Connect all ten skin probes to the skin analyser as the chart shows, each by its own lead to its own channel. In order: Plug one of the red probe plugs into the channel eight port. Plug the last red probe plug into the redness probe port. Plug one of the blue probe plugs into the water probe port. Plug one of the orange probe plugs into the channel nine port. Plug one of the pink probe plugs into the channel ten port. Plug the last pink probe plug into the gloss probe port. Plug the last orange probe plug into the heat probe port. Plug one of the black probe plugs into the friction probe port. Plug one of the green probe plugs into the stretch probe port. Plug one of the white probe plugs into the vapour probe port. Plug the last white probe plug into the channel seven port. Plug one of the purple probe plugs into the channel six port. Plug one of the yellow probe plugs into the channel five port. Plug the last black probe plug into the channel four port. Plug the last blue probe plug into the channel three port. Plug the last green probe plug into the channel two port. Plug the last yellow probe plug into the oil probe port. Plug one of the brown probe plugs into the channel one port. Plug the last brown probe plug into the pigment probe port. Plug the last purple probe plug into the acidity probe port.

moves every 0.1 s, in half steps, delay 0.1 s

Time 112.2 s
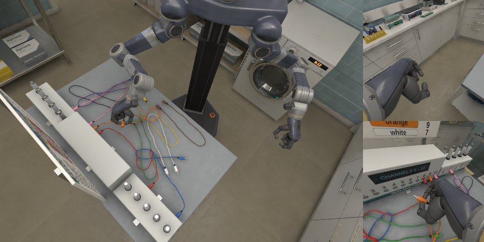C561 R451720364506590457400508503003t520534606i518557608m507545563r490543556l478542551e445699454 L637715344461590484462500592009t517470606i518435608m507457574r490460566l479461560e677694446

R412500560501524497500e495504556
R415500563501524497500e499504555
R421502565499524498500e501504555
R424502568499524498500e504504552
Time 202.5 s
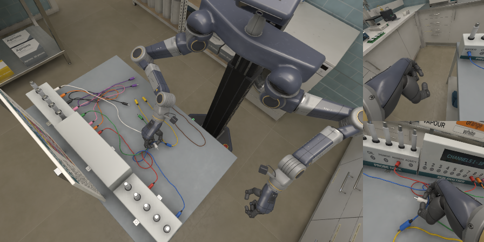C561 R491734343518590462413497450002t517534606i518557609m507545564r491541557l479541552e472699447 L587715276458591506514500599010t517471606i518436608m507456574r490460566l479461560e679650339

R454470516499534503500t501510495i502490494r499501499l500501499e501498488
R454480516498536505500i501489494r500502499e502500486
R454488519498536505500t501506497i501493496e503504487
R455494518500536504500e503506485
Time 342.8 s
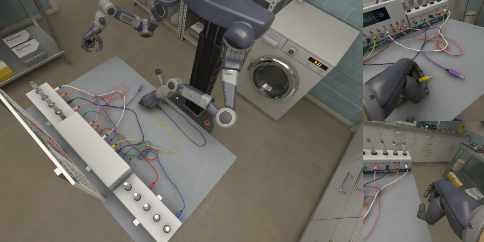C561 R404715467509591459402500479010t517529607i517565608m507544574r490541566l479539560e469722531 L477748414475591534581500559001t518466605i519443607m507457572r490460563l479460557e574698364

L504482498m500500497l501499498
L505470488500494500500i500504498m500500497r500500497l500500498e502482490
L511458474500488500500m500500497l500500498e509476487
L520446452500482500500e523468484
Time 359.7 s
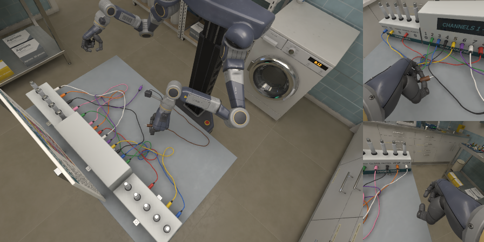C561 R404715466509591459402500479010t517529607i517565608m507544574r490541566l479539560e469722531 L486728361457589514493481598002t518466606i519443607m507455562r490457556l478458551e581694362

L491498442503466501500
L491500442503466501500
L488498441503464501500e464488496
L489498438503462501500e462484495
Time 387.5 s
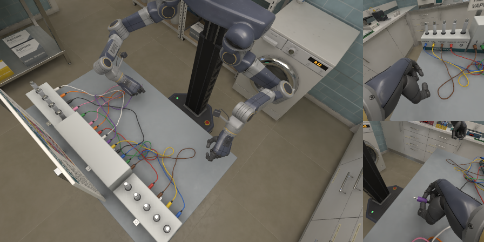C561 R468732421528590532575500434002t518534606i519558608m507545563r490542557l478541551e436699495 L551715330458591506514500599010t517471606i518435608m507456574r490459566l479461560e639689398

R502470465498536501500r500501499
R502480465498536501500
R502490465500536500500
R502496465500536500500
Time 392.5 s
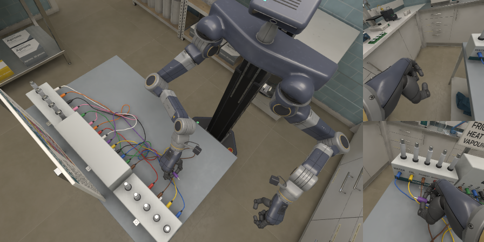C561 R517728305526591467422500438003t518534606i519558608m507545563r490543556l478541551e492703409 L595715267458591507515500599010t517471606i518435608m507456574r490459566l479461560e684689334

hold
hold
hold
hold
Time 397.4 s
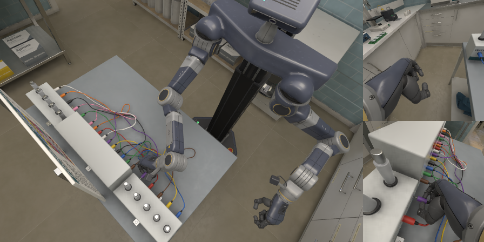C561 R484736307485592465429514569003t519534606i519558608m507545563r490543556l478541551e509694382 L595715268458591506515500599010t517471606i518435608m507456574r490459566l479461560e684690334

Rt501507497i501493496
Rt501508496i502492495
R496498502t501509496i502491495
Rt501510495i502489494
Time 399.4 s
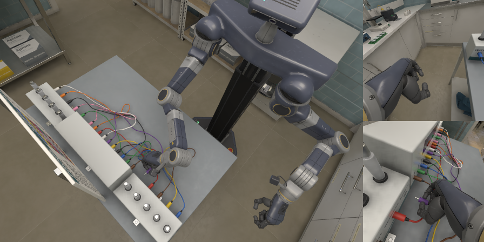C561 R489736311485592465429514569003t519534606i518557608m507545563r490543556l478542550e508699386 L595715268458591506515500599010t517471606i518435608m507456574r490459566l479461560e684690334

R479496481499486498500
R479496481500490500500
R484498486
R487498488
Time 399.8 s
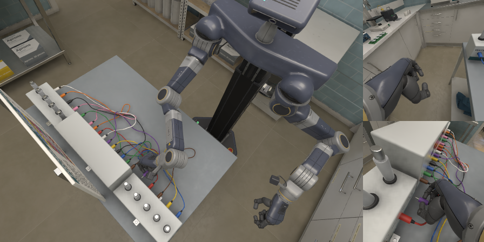C561 R485736308488593465424514564003t519534606i518557608m507545563r490543556l478542550e507697385 L595715268458591506515500599010t517471606i518435608m507456574r490459566l479461560e684690334

R491498491
R493498495500502500500
R494498496500504500500
hold
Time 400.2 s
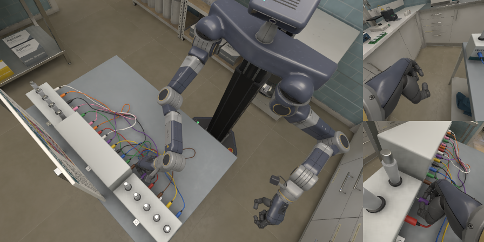C561 R483736305487593465425514565003t519534606i518557608m507545563r490543556l478542550e509694383 L595715268458591506515500599010t517471606i518435608m507456574r490459566l479461560e684690334

Rt501506497i502494496
Rt501507497i502492496
Rt501508496i502491495
R498498501t501510496i501490494
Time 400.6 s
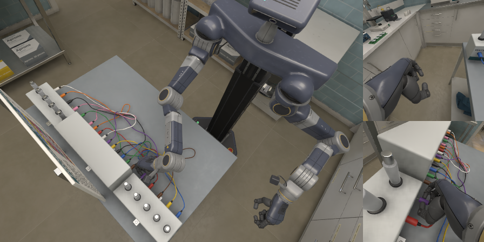C561 R483736305487593465425514565002t519534606i519557608m507545563r490543556l478542550e509694382 L595715268458591506515500599010t517471606i518435608m507456574r490459566l479461560e684690334

R497498499t502513494i502487492l501499501
R495498498500506500500t503519489i504482487
R493498495500512500500t503520488i504481487
R490498494498514501500t503521487
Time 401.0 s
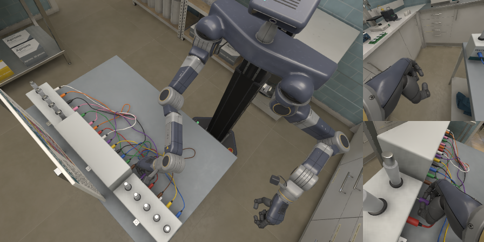C561 R482736304486593466428514568002t518534606i518557608m507545563r490543556l478541551e511692380 L595715268458591506515500599010t517471606i518435608m507456574r490459566l479461560e684690334

R490498494498512501500i504480486
R490496494498512501500t504521488
R488496495500510500500
R487496493500510500500
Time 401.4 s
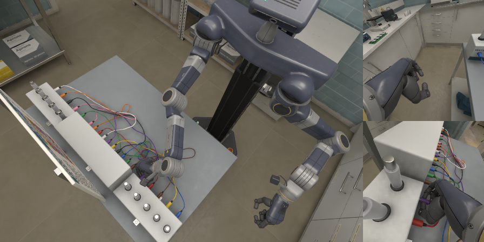C561 R482736303483593467434514574001t516535606i519557608m507545563r490543556l478541551e514689377 L595715268458591506515500599010t517471606i518435608m507456574r490459566l479461560e684690334

R485496492498508501500
R485496492498506501500
R487496496
R487496496498502501500
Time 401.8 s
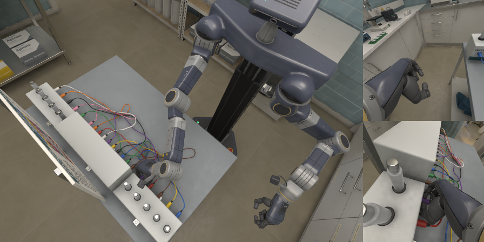C561 R481736302482593468437514577001t515535606i519558608m507545563r490543556l478541551e516686375 L595715268458591506515500599010t517471606i518435608m507456574r490459566l479461560e684690334

hold
R491498500498496501500t505520488
R495498503498490501500
R499498507498484501500e472520523
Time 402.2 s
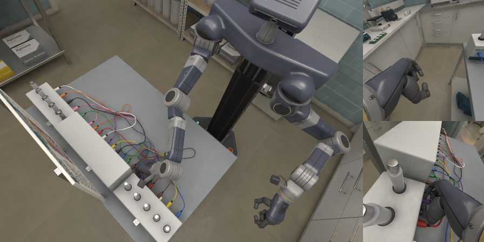C561 R481736302482593467436514575001t515535606i519557608m507545563r490543556l478541551e515686375 L595715268458591506515500599010t517471606i518435608m507456574r490459566l479461560e684690334

R501498511500480500500
R503498510500486500500
Rt504519488i504482487l500500499
Rt503520488i503481487
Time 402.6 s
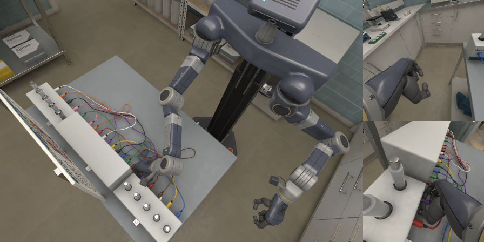C561 R481736303485592465428514568001t517535606i519557608m507545563r490543556l478541551e510691380 L595715267458591507515500599010t517471606i518435608m507456574r490459566l479461560e684689334

Rt503521487i504480486 L502498504
R502498508
Rt502516490i503484489
Rt501506497i501494497
Rt500499500i500501500
Rt500498500i500502500
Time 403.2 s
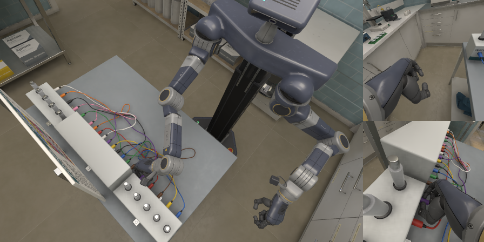C561 R481736303485593465428514568002t517534606i519557609m507545563r490543556l478541550e510691380 L595715268458591506515500599010t517471606i518435608m507456574r490459566l479461560e684690334

Rt500497500i500504500
Rt499496500i499504500
Rt500493500i499507499m500499505r500498504l501498502
Rt500495500m500498507r500499504l501498505
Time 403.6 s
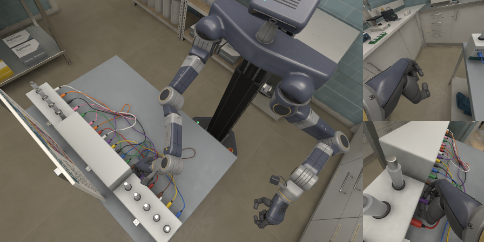C561 R481736304485593465428514568007t517531607i519561609m507545563r490543556l478541550e510691380 L595715268458591506515500599010t517471606i518435608m507456574r490459566l479461560e684690334

Rt500499500m500499509r500498507l500499504
Rl500499506
Rm500501504r500500504
Ri500499500r500500502l501500504
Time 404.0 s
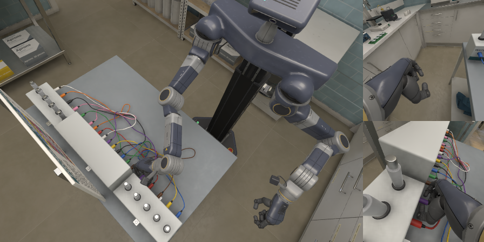C561 R481736304485593465428514568012t517528607i518566608m507543572r490540563l478539557e510691380 L595715268458591506515500599010t517471606i518435608m507456574r490459566l479461560e684690334

Rr500500502
R499496503
R500492504r500500501
R503480510r500500501
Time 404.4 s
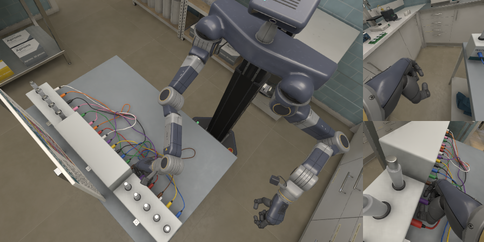C561 R481735304485593465428514568012t517528607i518565608m507544574r490540565l479539559e510691380 L595715268458591506515500599010t517471606i518435608m507456574r490459566l479461560e684690334

R505466518500498500500
R515460533503494501500
R523460549504490503500
R527466554504490504500
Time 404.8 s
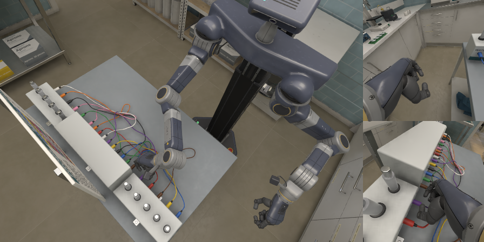C561 R484727310486593466425513565012t517528607i518565608m507544574r490540566l479539559e505694385 L595715268458591507515500599010t517471606i518435608m507456574r490459566l479461560e684690334

R525474550503492505500e476514528
R526476543502492504500e459482525
R529474544504490503500e430430526
R534466563504486504500e416386529
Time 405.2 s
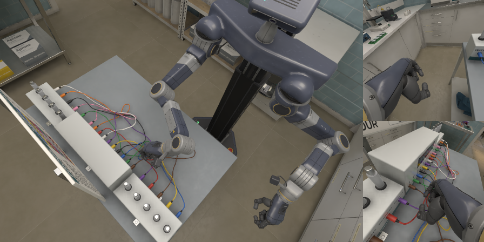C561 R490722319485593466420509559012t517528607i518565608m507544574r490540566l479539559e495689391 L595715268458591506515500599010t517471606i518435608m507456574r490459566l479461560e684689334

R541462585505484506500e424376536
R546460591507484505500e448382531
R545462585507484505500e471396522
R533472564506488504500e483424515
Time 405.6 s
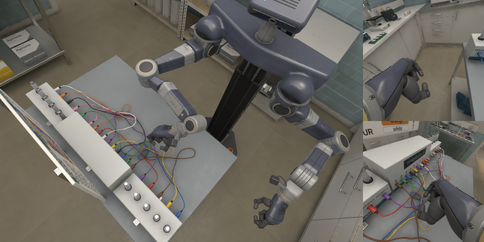C561 R498714335484593467414503551012t517528607i518565608m507544574r490540566l479539559e484670397 L595715268458591506515500599010t517471606i518435608m507456574r490459566l479461560e684690334

R519482542505494502500e494454510 Le498498496
R510490520e497474504
R504496507e500490500
hold
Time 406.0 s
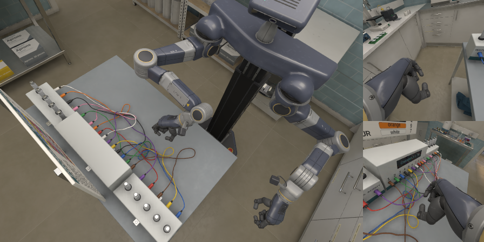C561 R502711343483594469412500547012t517528607i518565608m507544574r490540566l479539559e482658400 L595715268458591506515500599010t517471606i518435608m507456574r490459566l479461560e684689334

hold
hold
hold
hold
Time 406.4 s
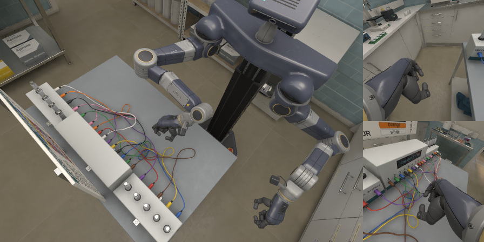C561 R502711343484594469412500547012t517528607i518565608m507544574r490540566l479539559e482658400 L595715268458591506515500599010t517471606i518435608m507456574r490459566l479461560e684690334

hold
hold
hold
hold
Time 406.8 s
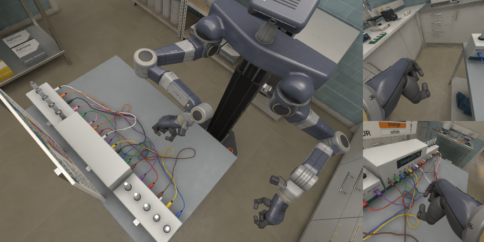C561 R502711343484594469412500547012t517528607i518565608m507544574r490540566l479539559e482658400 L595715268458591506515500599010t517471606i518435608m507456574r490459566l479461560e684690334

done
